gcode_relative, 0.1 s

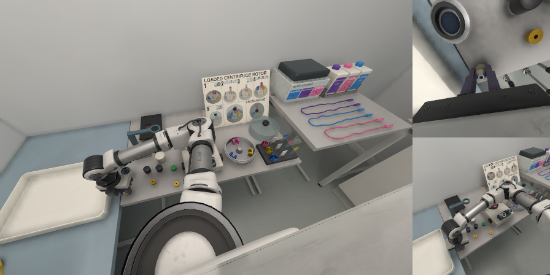R 560 252 806, 0 1 -100, -24 -97 -1, 22. Base. Head -17 50. Camera 243 -23 1450, 61 -19 -77, -30 -95 0

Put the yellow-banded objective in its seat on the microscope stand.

G91 G1 X0.3 Y-0.6 Z6.5 A0.0 B0.0 C0.5 S0.0
